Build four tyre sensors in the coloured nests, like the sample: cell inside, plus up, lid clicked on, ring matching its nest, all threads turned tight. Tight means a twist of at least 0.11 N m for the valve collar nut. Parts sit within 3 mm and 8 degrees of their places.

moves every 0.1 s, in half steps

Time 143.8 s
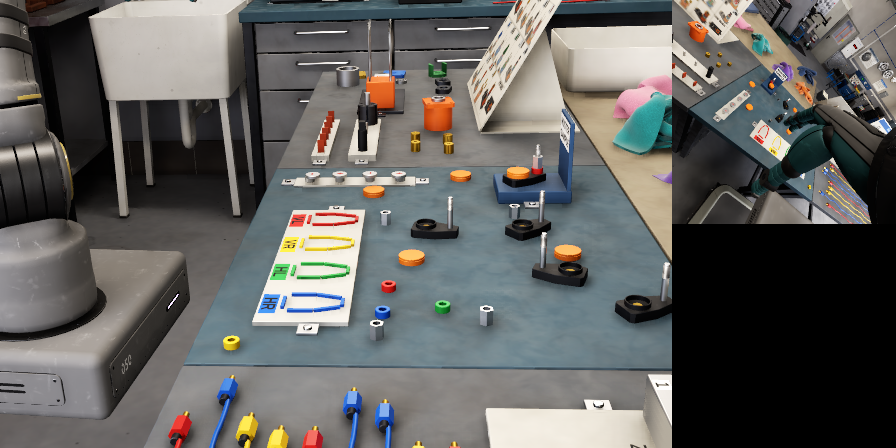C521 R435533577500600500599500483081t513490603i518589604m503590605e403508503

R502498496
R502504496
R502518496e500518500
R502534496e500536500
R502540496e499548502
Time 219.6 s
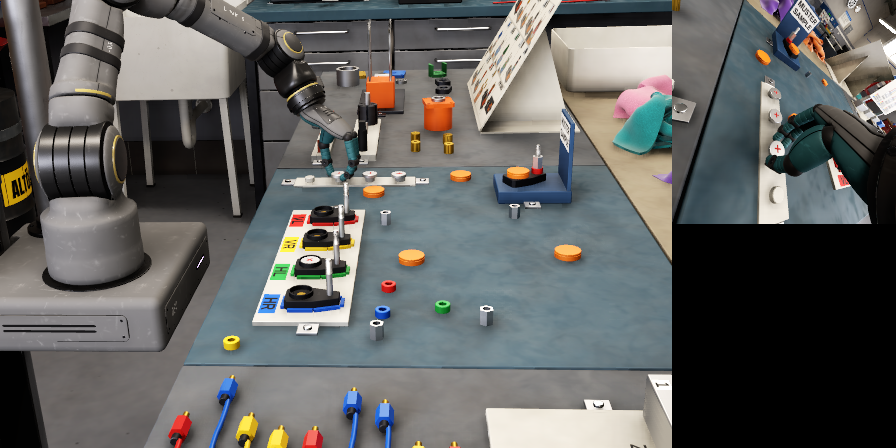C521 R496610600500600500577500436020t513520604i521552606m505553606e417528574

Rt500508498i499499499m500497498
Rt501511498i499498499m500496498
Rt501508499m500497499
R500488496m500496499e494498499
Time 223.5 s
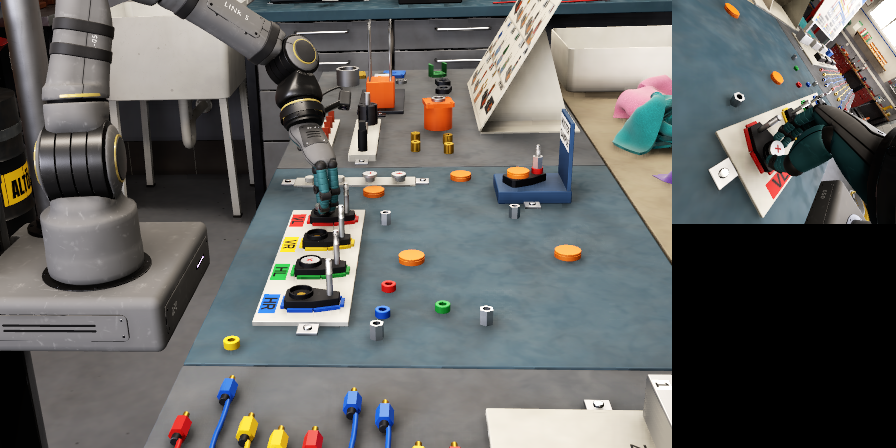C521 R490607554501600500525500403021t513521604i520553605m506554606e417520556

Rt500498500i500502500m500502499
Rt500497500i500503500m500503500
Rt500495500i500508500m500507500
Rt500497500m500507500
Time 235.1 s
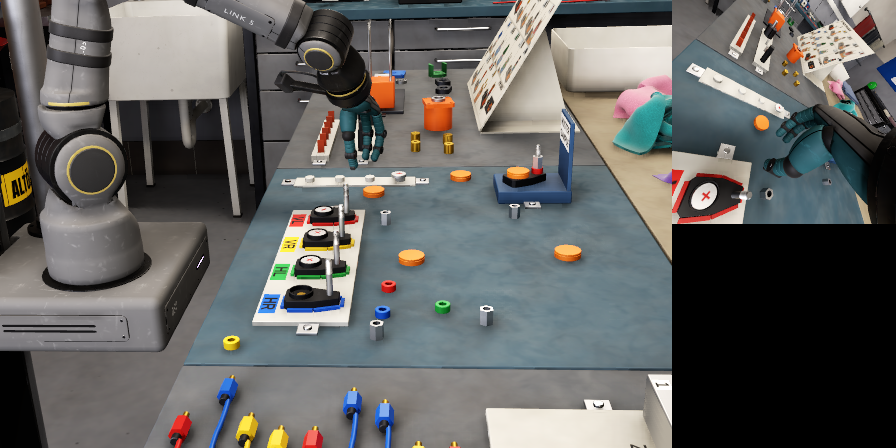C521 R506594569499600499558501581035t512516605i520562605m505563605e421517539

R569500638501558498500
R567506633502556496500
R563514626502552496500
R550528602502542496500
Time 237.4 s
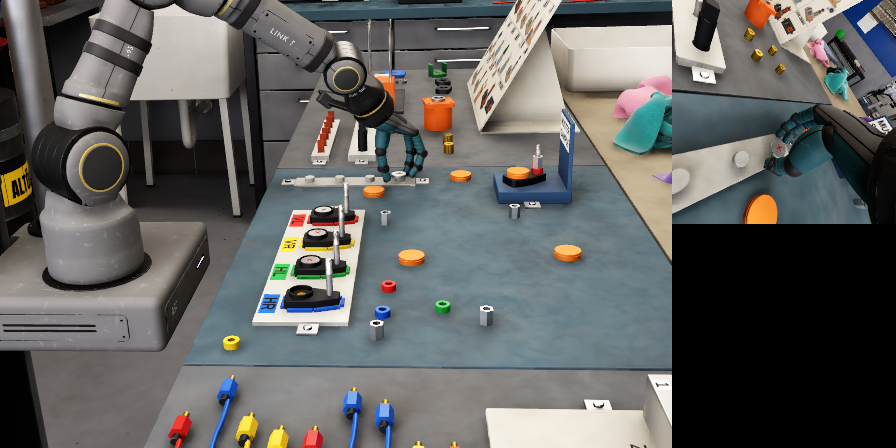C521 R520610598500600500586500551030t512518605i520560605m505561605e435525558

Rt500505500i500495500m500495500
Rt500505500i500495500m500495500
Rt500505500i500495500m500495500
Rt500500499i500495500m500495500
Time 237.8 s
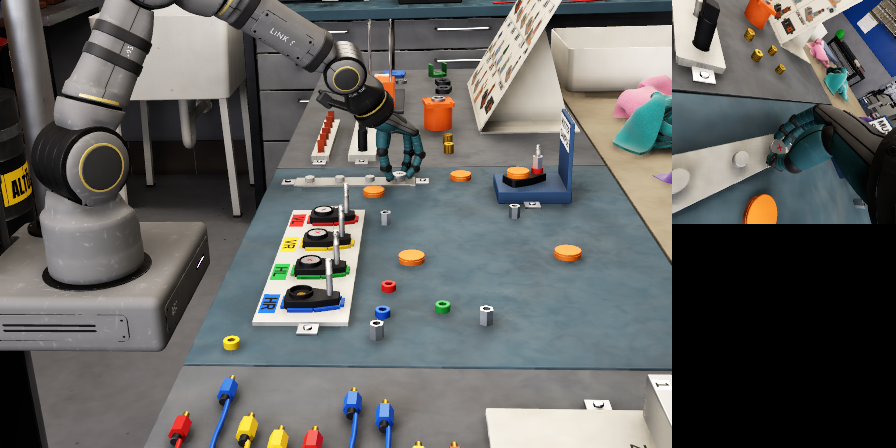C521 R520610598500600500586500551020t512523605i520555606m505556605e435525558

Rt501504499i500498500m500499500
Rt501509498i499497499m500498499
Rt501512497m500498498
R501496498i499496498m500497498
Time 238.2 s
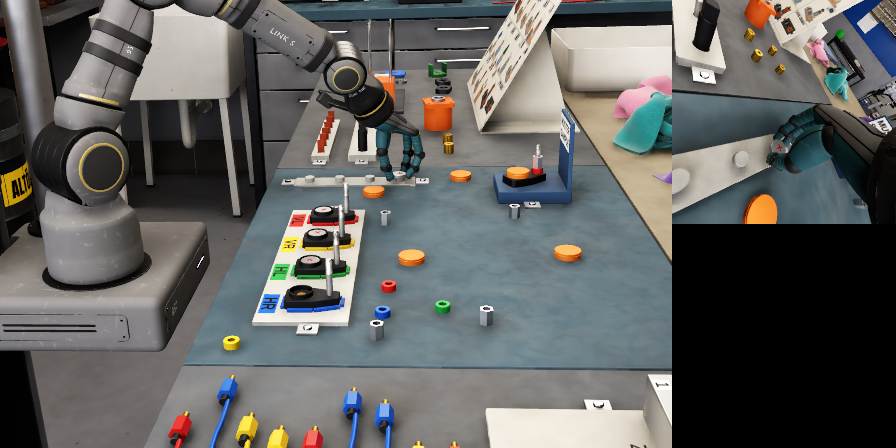C521 R520610598500600500586500551018t513524604i520554606m505555605e435525558

R502478496i499494498m500495498
R500454491
R499424466
R497410434500496500500
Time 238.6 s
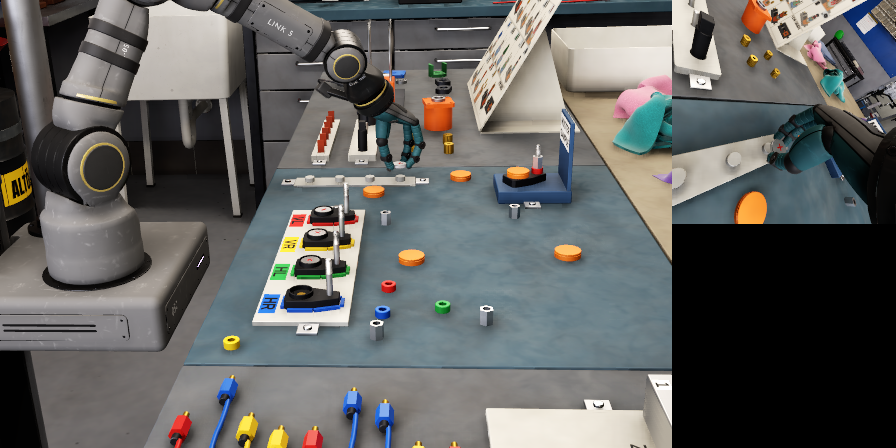C521 R520604596500600500586500551018t513524604i520554605m505555605e433523556

R495426391500494500500
R492456361500492500500
R491482344500492500500
R489494339500490500500
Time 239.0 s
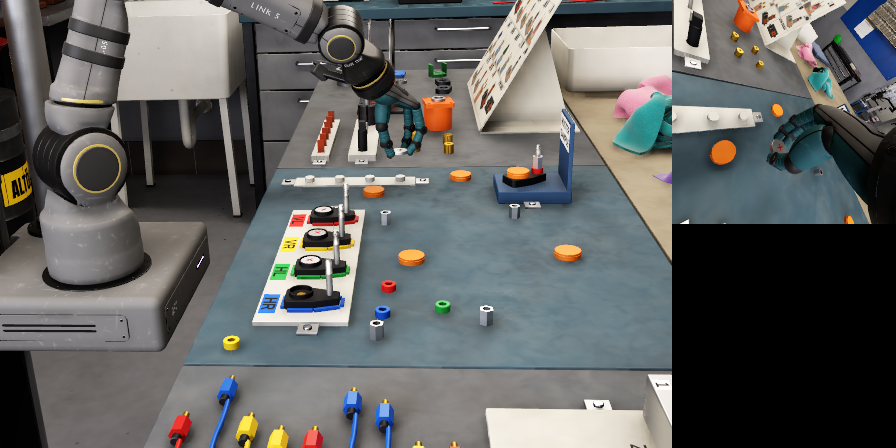C521 R519594575500600500584500555018t513524604i520554605m505555605e427519545

R486498337500490500500
R480500339499490502500
R473500340499490502500
R465500343499490502500
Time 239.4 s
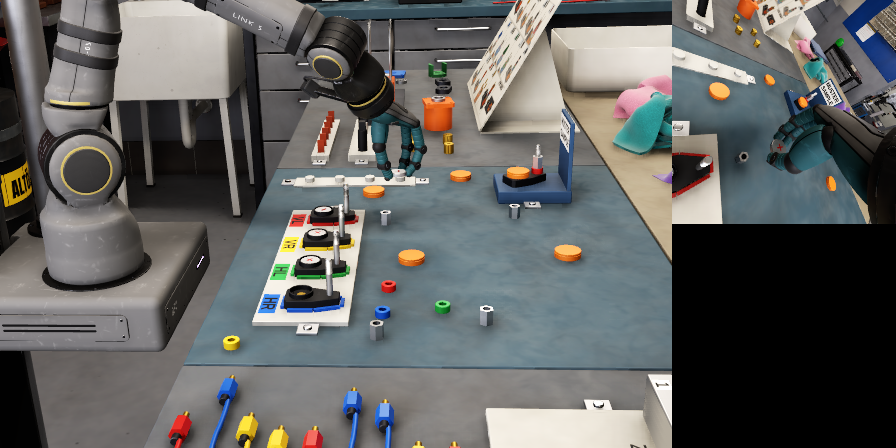C521 R516594548500600500580500560018t513524604i520554605m505555605e424518538

R455500345500490500500
R445500349500490500500
R431500353500490500500
R422500359499490502500
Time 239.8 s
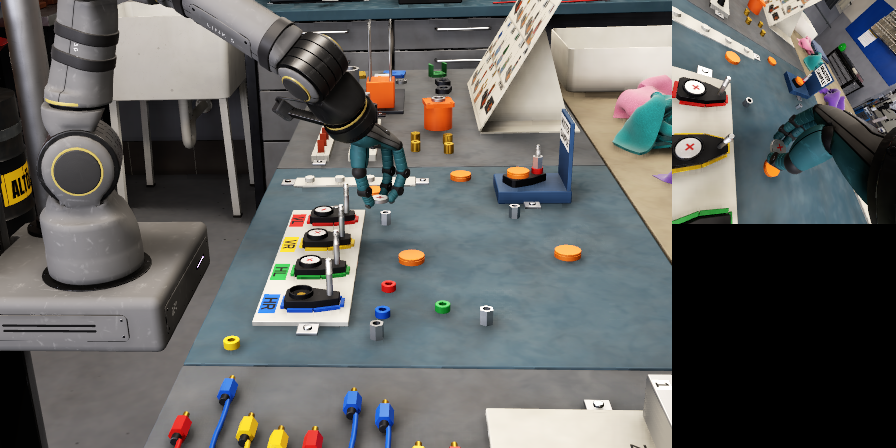C521 R507594522501600501577499564018t513524604i520554605m505555605e424518534

R413500364499490502500
R409500367499490502500
R411506372499492502500e526508484
R417516384499492502500
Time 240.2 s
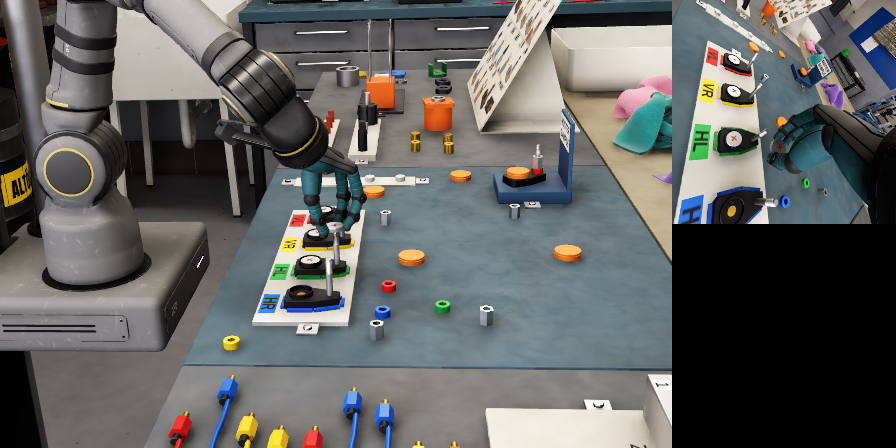C521 R491595499501600501573499568018t513524604i520554605m505555605e425518531

R440532417
R464544451
R485538480
hold
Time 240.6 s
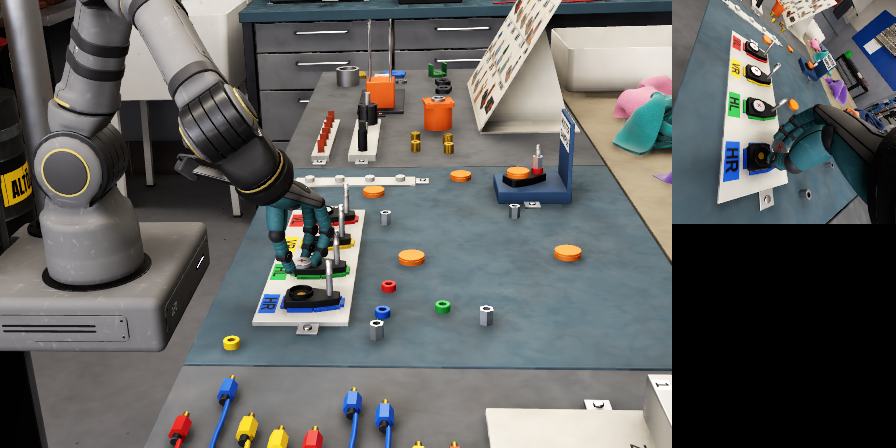C521 R483600488500600500571499570018t513524604i520554605m505555605e431521528

hold
hold
hold
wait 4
R500512500
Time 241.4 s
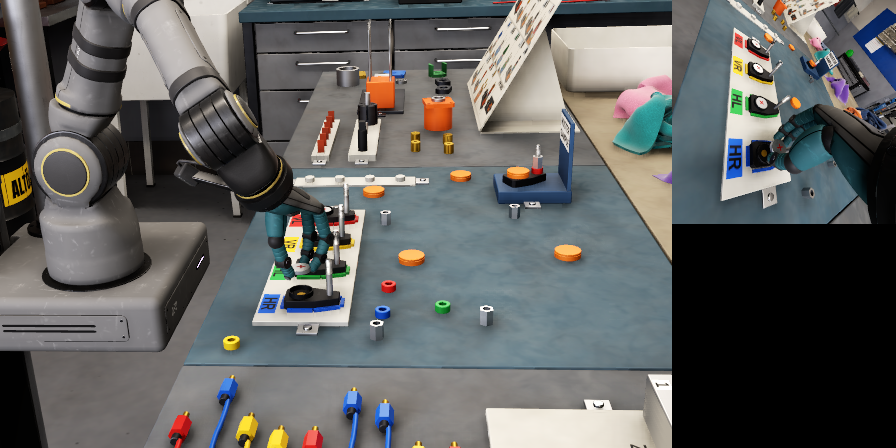C521 R483601487500600500571500570018t513524604i520554605m505555605e432521528

R498524499
R498530499
R498528499
R500518500
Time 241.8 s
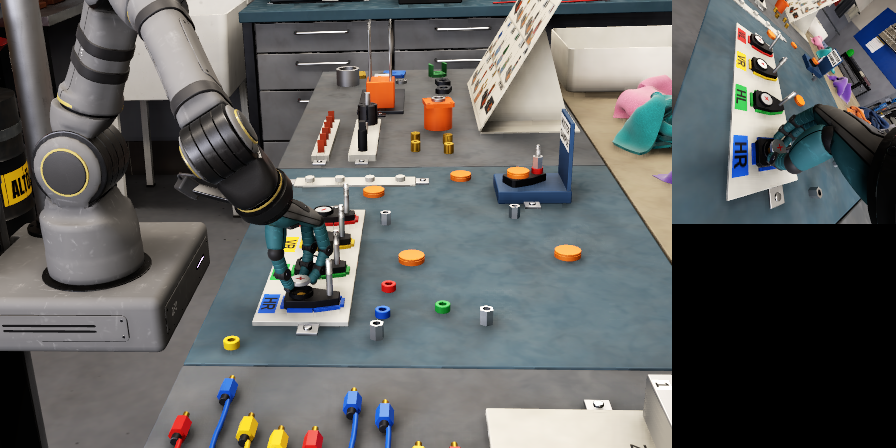C521 R483606487500600500571500570018t513524604i520554605m505555605e434522527

hold
Rt499510498
hold
hold
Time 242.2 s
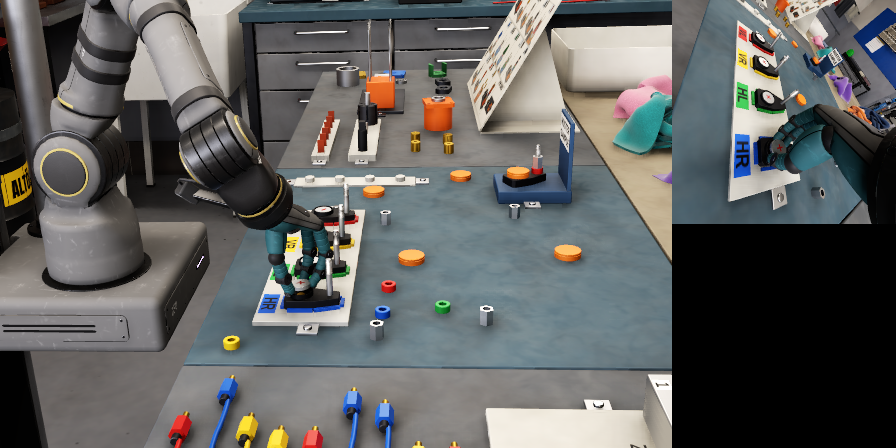C521 R483606488500600500571500570018t512524605i520553605m505554604e434522527

hold
Rt501505499i500498500m500498500
Rt501500500i500501500m500499500
Rt500499500m500501500
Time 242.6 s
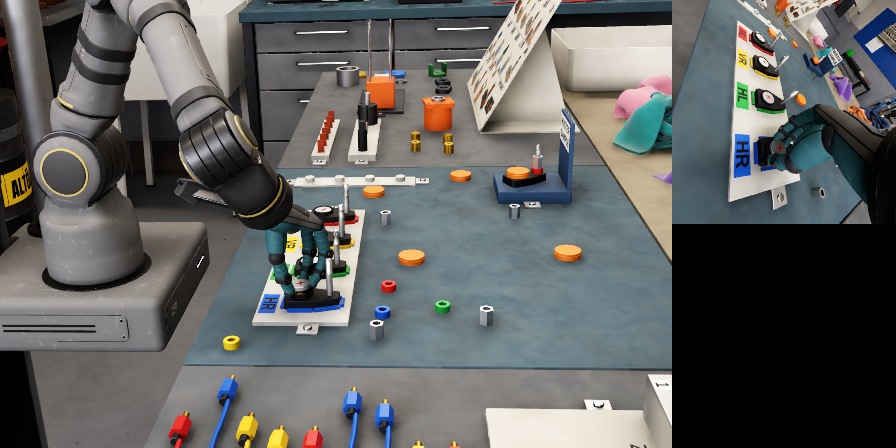C521 R483606488500600500571500570019t512523605i520554605m505555604e434522527

Rt500499500i500502500m500502500
Rt500498500i500503500m500503500
Rt500498500i500503500m500504501
Rt500493499i500509500m500509501
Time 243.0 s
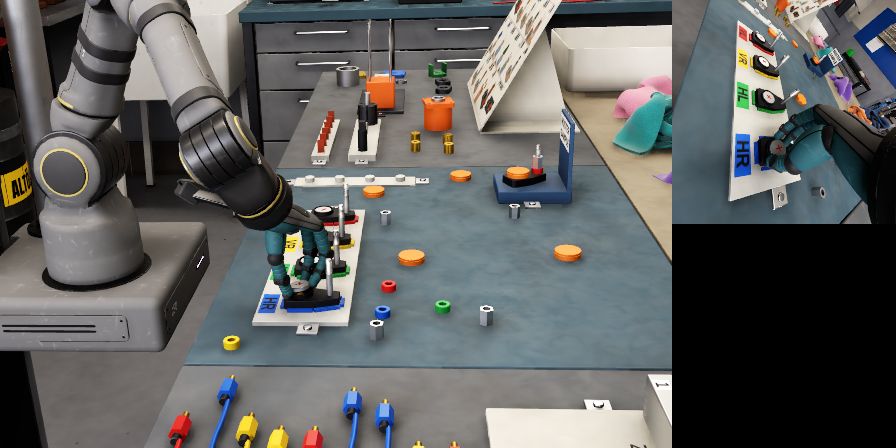C521 R483607487500600500571500570023t512521605i520556605m505556604e434522527

Rt501495499i500507500m500511501
Ri500504500m500512502
Rm500502501
Rm500497500
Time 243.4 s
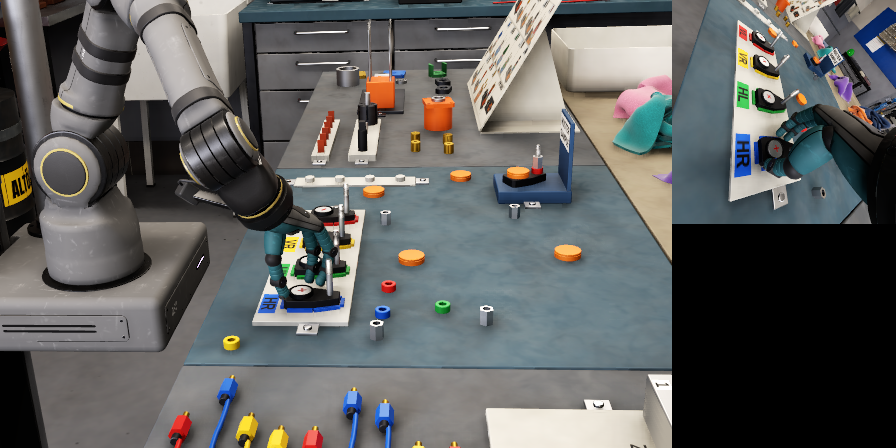C521 R483607487500600500571500570037t513516604i520563605m505567606e434522527

hold
R501486498
R501466498
R501446498
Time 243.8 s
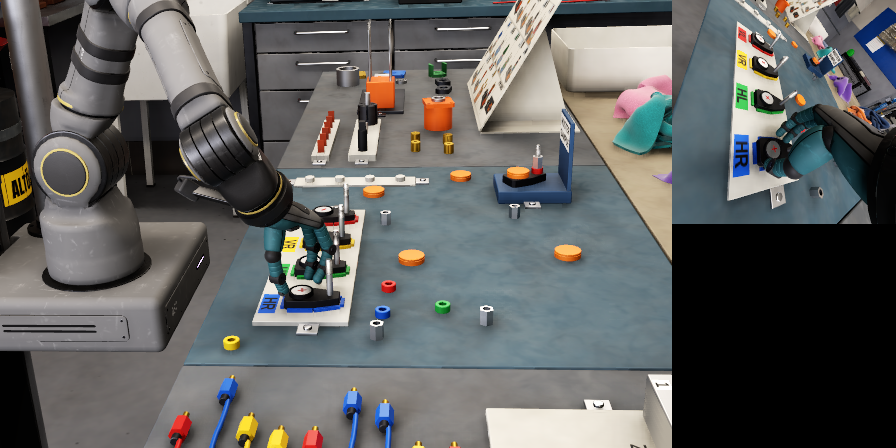C521 R483605487500600500571500570035t513516604i520562605m505563605e433522527

R500436500
R500444500
hold
hold
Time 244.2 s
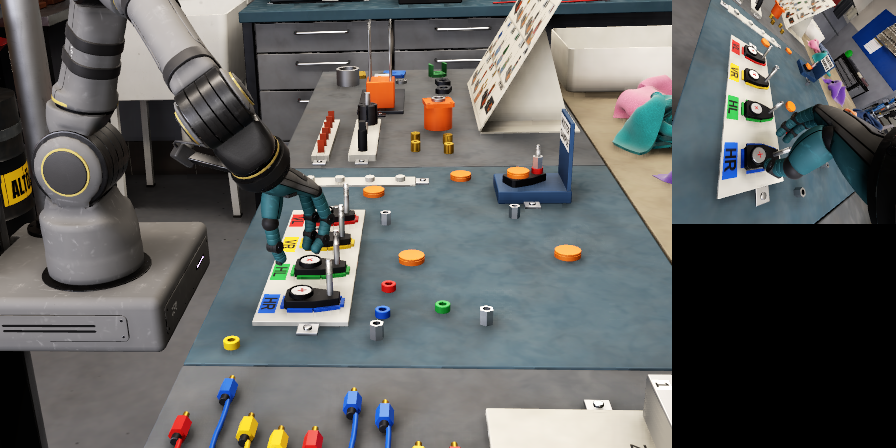C521 R483596487500600500571500570035t513516604i520562605m505563605e428520528

hold
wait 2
Rt500498501i500504501m500496498
Rt500490502i498513502m499484489
Rt500481501i495520500m499478476
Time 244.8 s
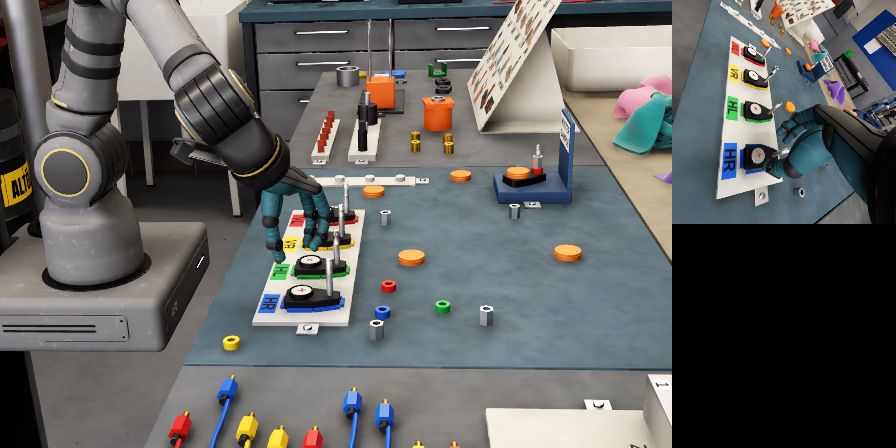C521 R483595487500600500571500570037t513512605i520568607m505557602e428520528

Rt500478499i494520498m500479464
Rt500483497i495514496
Rt500491498i497507498
Rm501499494
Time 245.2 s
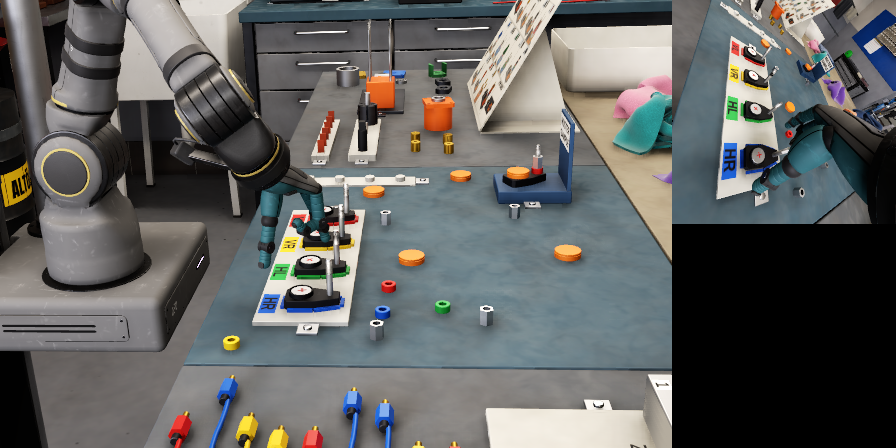C521 R483595487500600500571500570059t513491604i513588604m505536567e428520528

Rm501500496
hold
R503498504t500507501i500497501
R510488516500498500500t500513501i500492501
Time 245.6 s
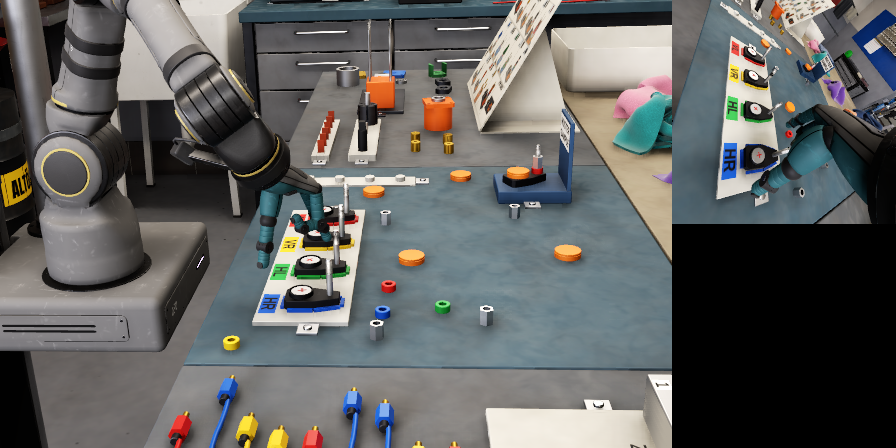C521 R483595487500600500571500570059t513491604i513588604m506536563e428520528

R521482535t500515501i500489501
R540482568t500513500i500488500
R559490602500498500500t500506500i500488500
R572496626500496500500t500507500i500494500
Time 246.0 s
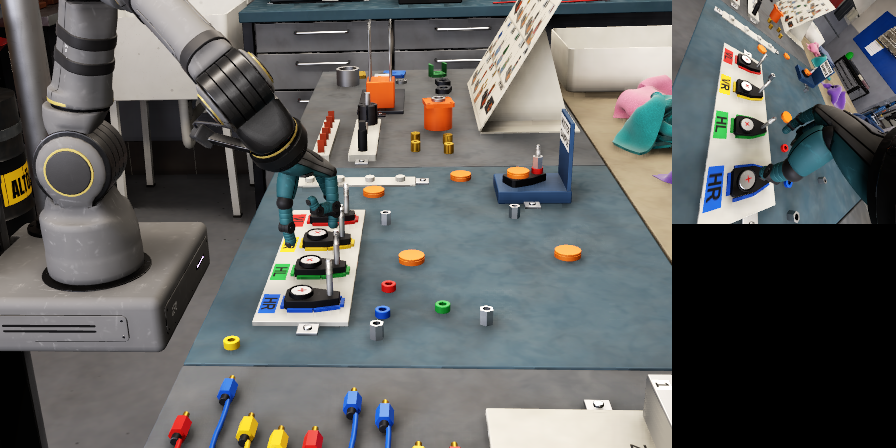C521 R489593497500600500571500571036t513507604i513573605m506536563e423518531

R578500641t500504500i500494500
R579500643500496500500t500505500i500497500m500500499
R579500643500496500500t500501500
R581498644501496498500t500502500i500497500
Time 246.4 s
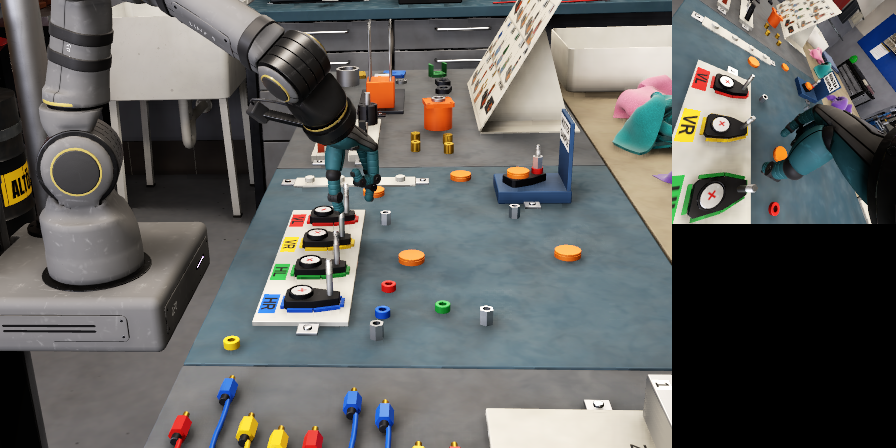C521 R502593521499600499569501573028t513511604i513568605m506536562e422518534

R581498644501496498500t500499500i500499500
R581500644
R581500644501496498500t500499500
R581500644e557522548
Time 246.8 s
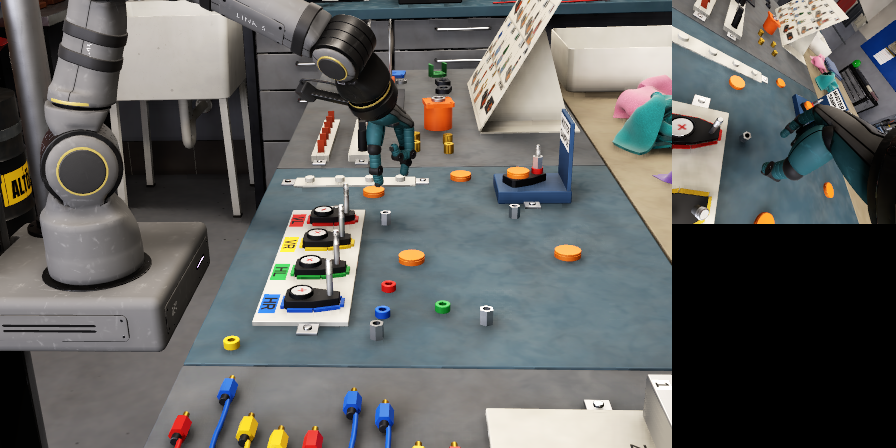C521 R516593546499600499567501574028t512511604i513567605m506536562e429519539

R581500644503496499500
R581500644503496499500
R580500641501496498500
R580500641501496498500
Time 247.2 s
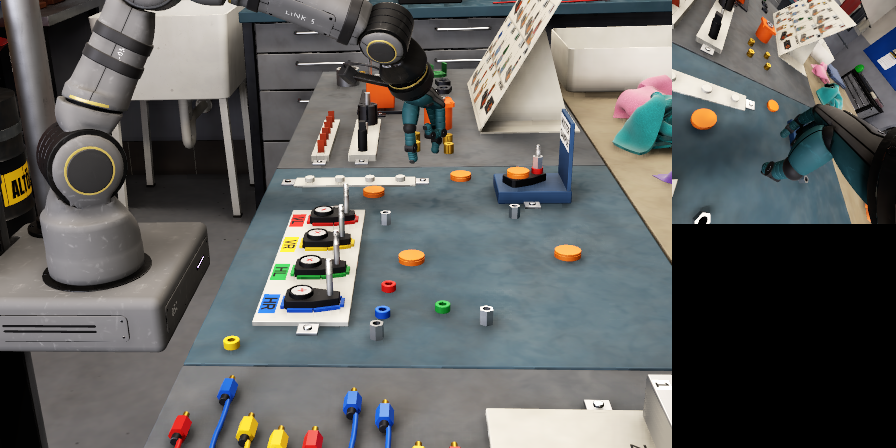C521 R529593571499600500565501576028t512511604i513567605m506536562e440525548

R580504641501496498500
R576516633
R567532617501496498500
R549548582
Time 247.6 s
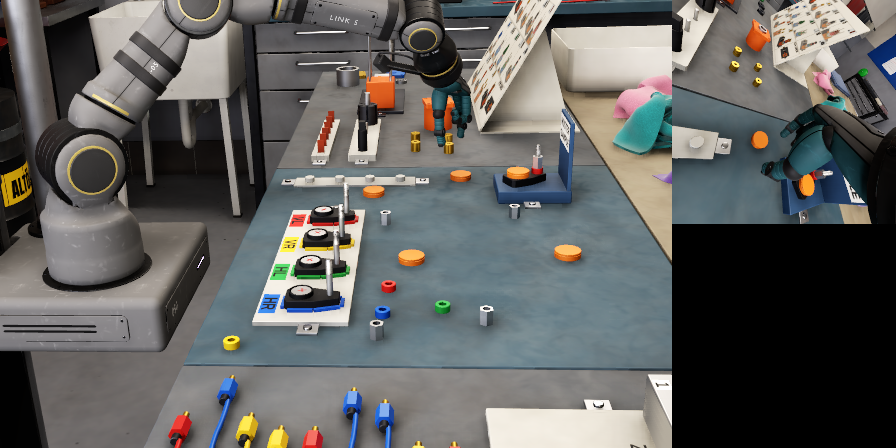C521 R542595594499600499564501577028t512511604i513567605m506536562e452537558

R528554547
R512542517
hold
hold
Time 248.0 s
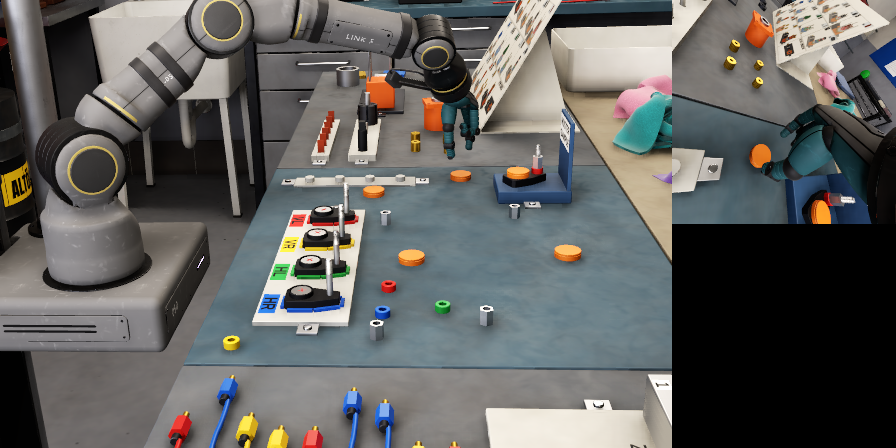C521 R546602600500600500563501578028t512511604i513567605m506536562e456542561

hold
hold
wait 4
R500498496
hold
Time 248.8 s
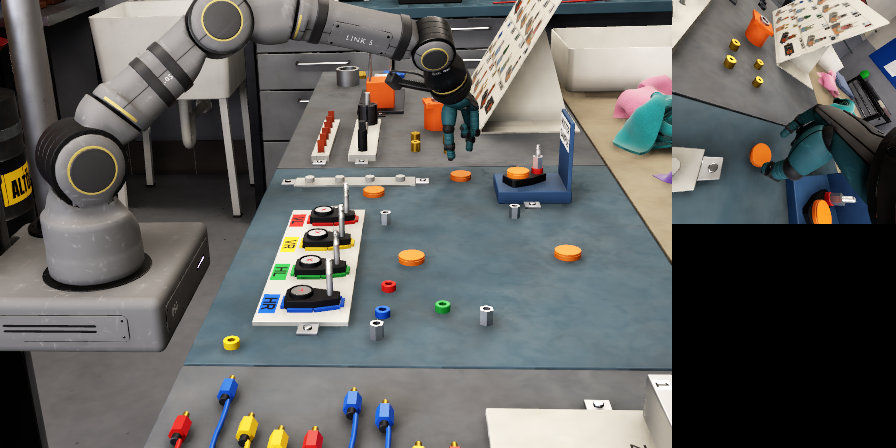C521 R546602600500600500563500577028t512511604i513567605m506536562e456542561

hold
R501498498
hold
R501502498
R499522497e501506507
R499544497e505510509
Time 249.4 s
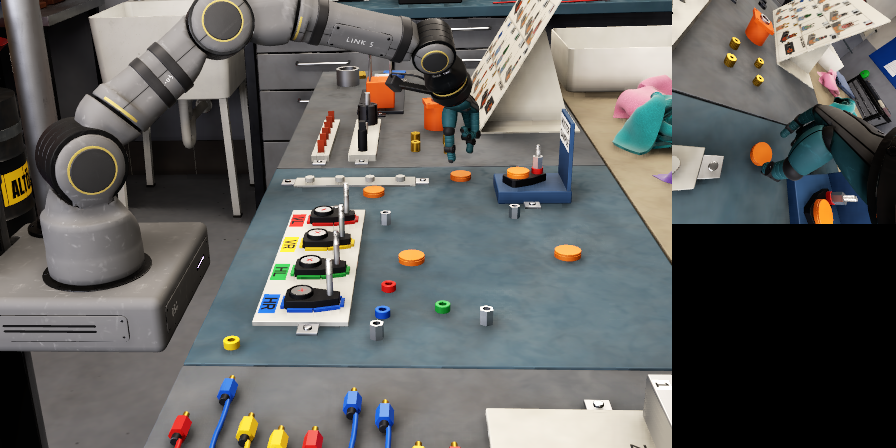C521 R546604600500600500563500577028t512511604i513567605m506536562e456543561

R500554500
R501550498
R501532498
hold
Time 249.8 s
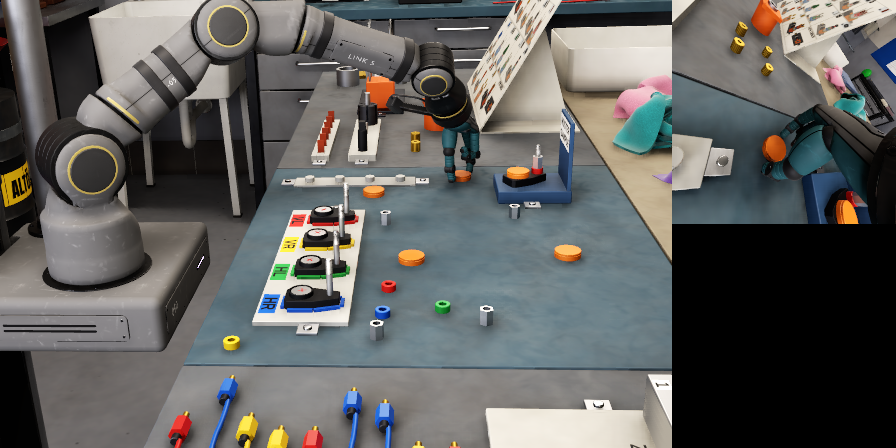C521 R546612600500600500563500578028t512511604i513567605m506536562e458545562

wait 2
Rt500503500i499497500
Rt500505500i500495500
Rt500505500i500495500
Rt500505500i500495500
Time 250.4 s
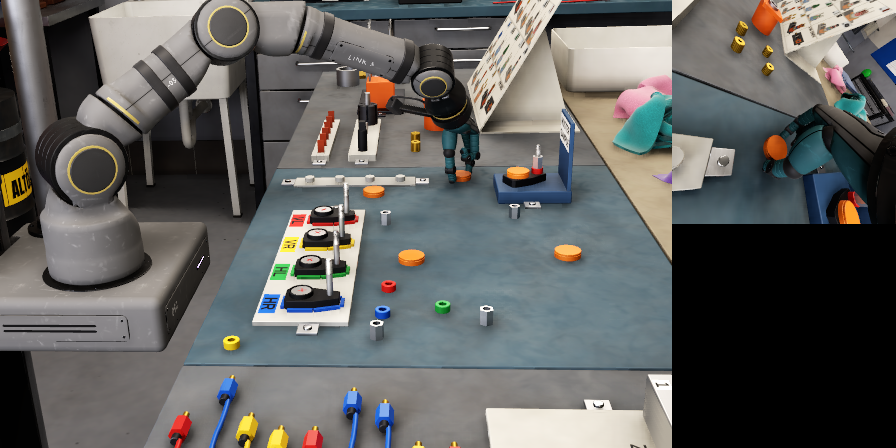C521 R546612600500600500563500577023t513514605i513563605m506536562e458545562

Rt500504500i500495500
Rt500504500i500495500
Rt500501500i500499500
Rt501505499i501495499
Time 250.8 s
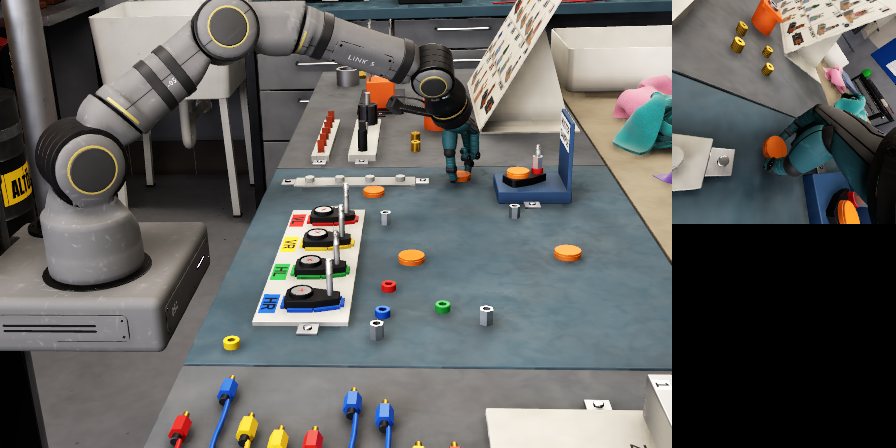C521 R546612600500600500563500577019t513517605i512561606m506536562e458545562

Rt501510498i502490498m500500498
Rt501512497i502488497m500500497
R499496497
R499478497t501512497i501488497m500500497
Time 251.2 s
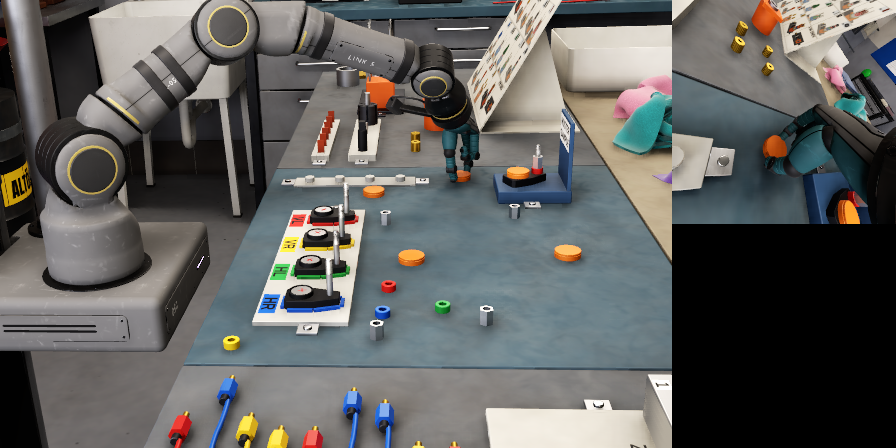C521 R546612600500600500563500577017t513518604i513559605m506536559e458545562

R496452494m500500497
R482420478500496500500
R464402456500490500500m500500497
R437416425500482500500
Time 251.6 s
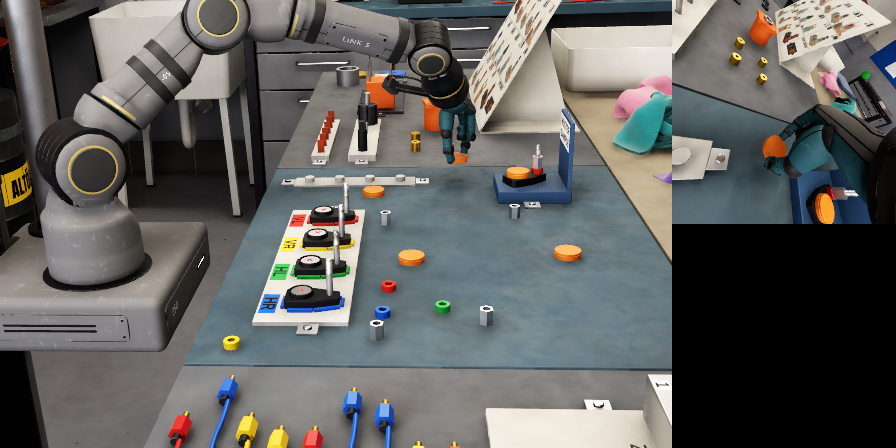C521 R543601597500600500562500579017t513518604i513559605m506536556e454539559

R416446399500474500500
R401476383499470502500m500501498
R395490378499468502500
R393498377499468502500
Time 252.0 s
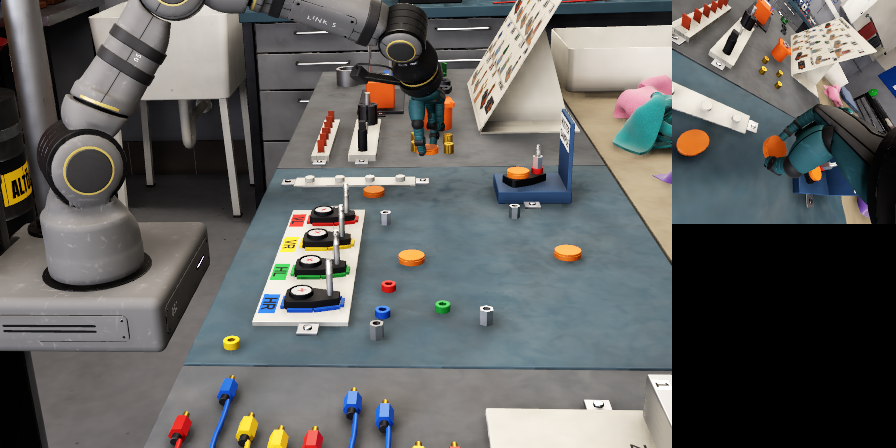C521 R528594579501600500549500587017t513518604i513559605m506537554e443527549

R393500377499468502500
R394500375499468502500
R394500375499468502500
R394500375501468503500
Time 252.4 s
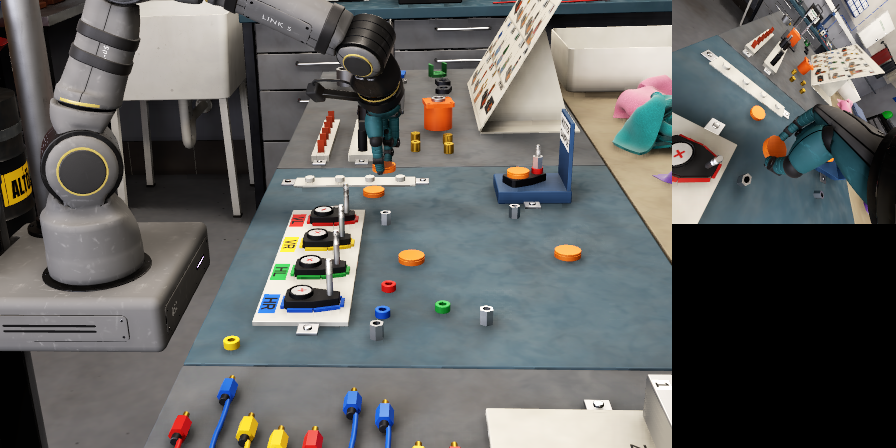C521 R510594558501600500532500595017t513518604i513559605m506537553e431520540

R393502377501468503500
R399506379499470502500
R405516389499472502500
R430532419499480502500
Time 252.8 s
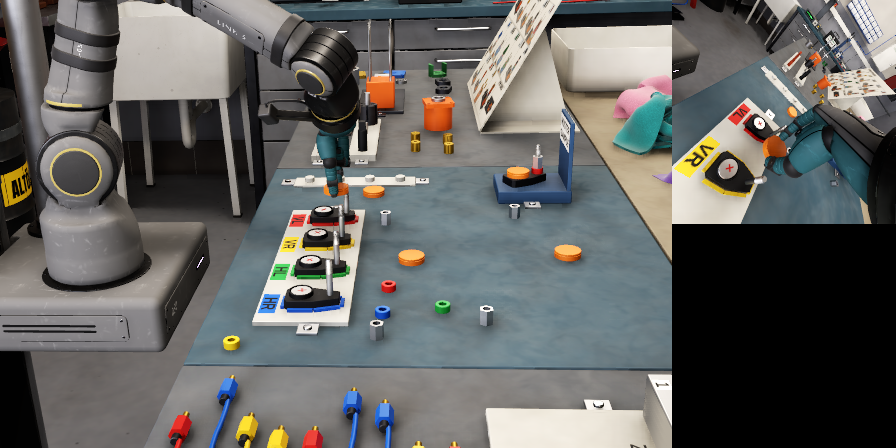C521 R493595538501600500515500599017t513518604i513559605m506537553e424518535

R459544451
R484538479498494504500
hold
hold
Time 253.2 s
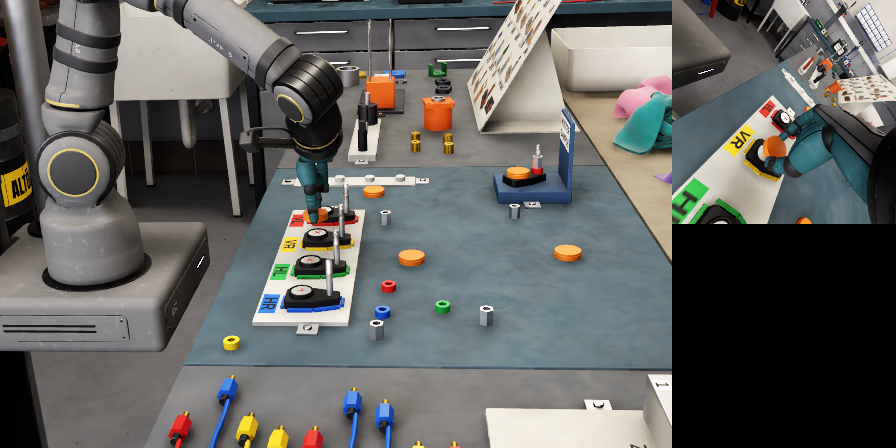C521 R487601532500600500509500600017t513518604i513559605m506537553e425518534

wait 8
R502500501
hold
hold
hold
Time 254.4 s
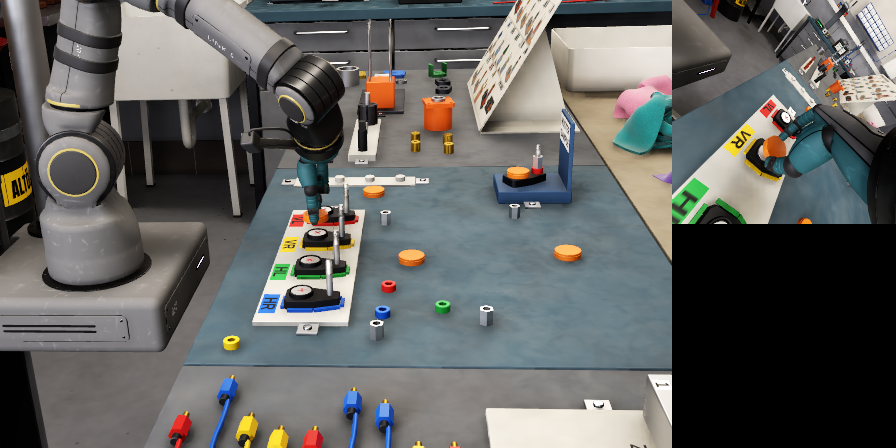C521 R487601532500600500509500600017t513518604i513559605m506537553e425518534

R502514501
R504528502
R504534502
R502530501
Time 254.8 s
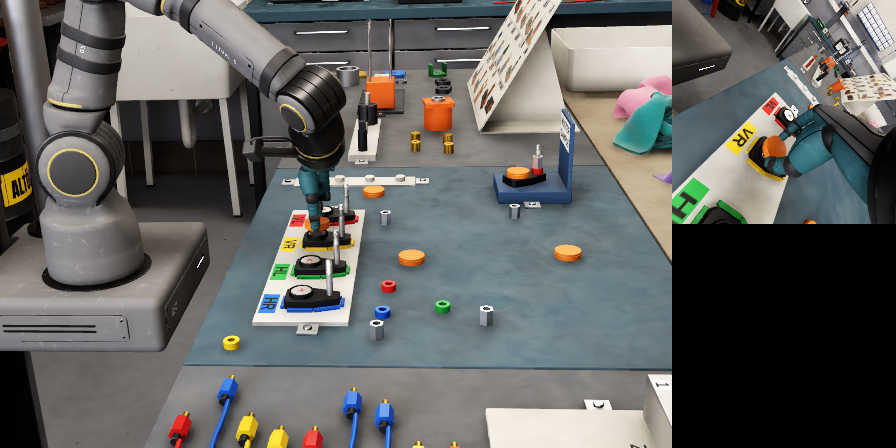C521 R488605533500600500509500600017t513518604i513559605m506537553e427519534

R500518500e513504506
hold
R500502500
hold
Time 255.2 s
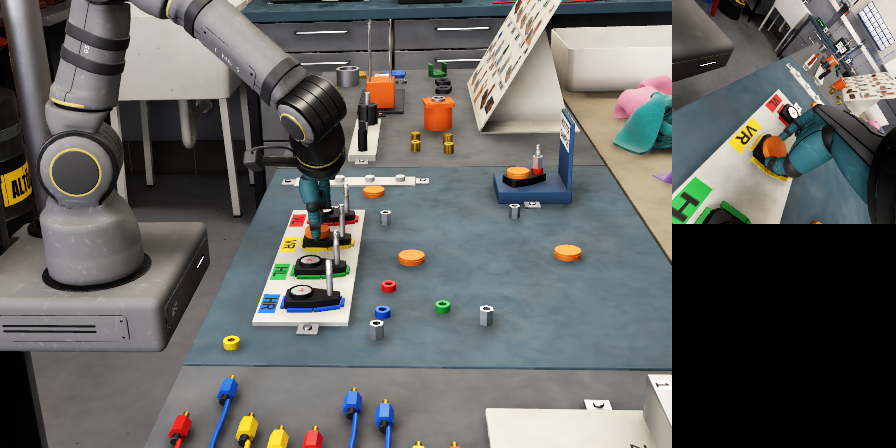C521 R488607533500600500509500600017t513518604i513559605m506537553e429519535

hold
Rt501509498i501491498
Rt500503500i500497500
Rt500499500i500501500
Rt500499500i500501500
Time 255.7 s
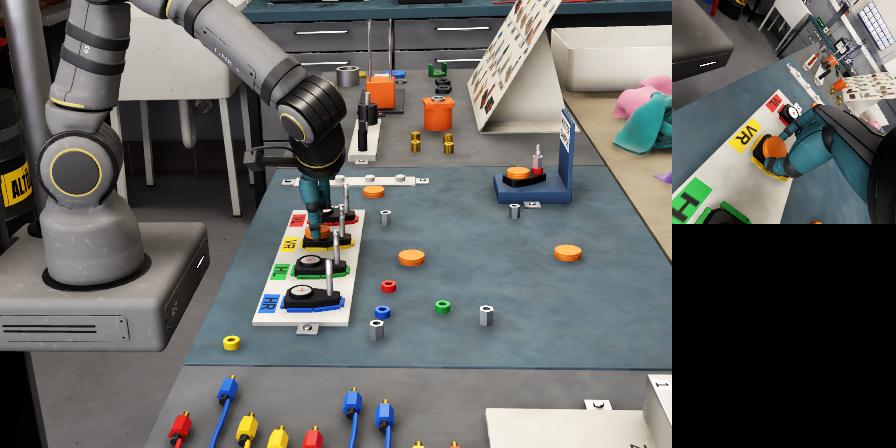C521 R488607533500600500509500600019t513517604i513560605m506537553e429519535

Rt500499500i500502500
Rt500498500i500503500
Rt500495500i500506500m500500501
Rt500495500m500499505
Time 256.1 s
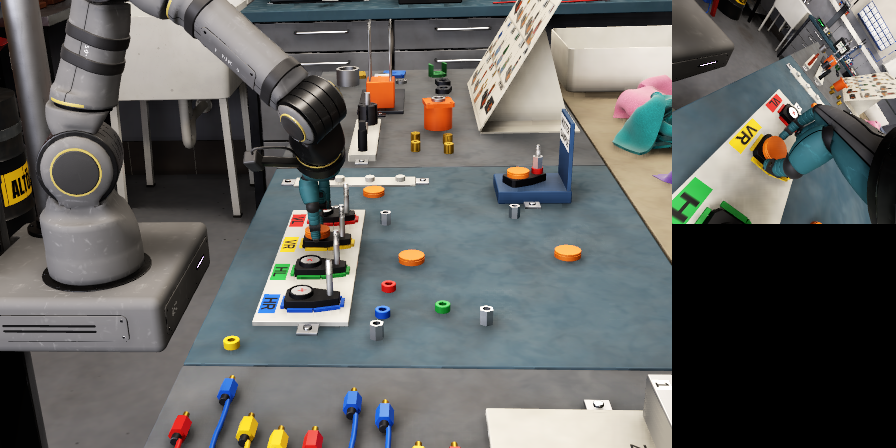C521 R488607533500600500509500600024t513514604i513563605m506537553e429519535

Rt500497500i500504500m500500505
Rm500500505
Rm500500505
hold
